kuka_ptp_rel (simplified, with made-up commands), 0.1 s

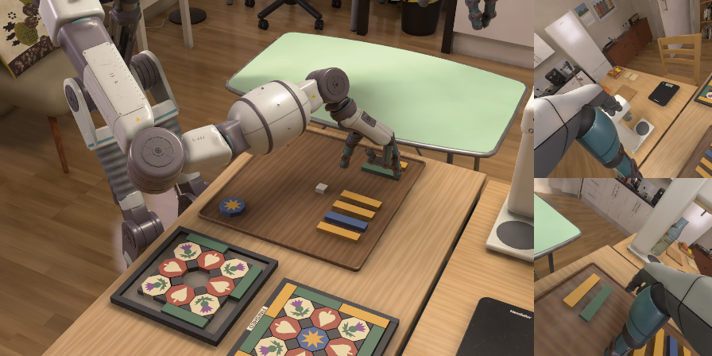R joints 80 8 -81 100 26 -76 57, 609 270 58, -1 1 -100, 86 51 0, 77, tips 21 -8 153, 22 124 154, 9 55 93. L joints 93 48 -31 106 58 -106 33, 740 325 499, 0 0 -100, -100 0 0, 119, tips 22 14 152, 30 -130 154, 6 -130 154. Torso joints 464. Camera 1594 -889 1135, -62 52 -59, 65 76 -1

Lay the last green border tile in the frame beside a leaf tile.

R: PTP_REL {A1 -0.40, A2 -2.26, A3 -0.10, A4 -1.72, A5 -1.43, A6 -1.74, A7 2.39}
R: GRIP(76.9)
L: PTP_REL {A1 0.06, A2 -0.06, A3 -0.05, A4 -0.01, A5 -0.04, A6 -0.04, A7 0.03}
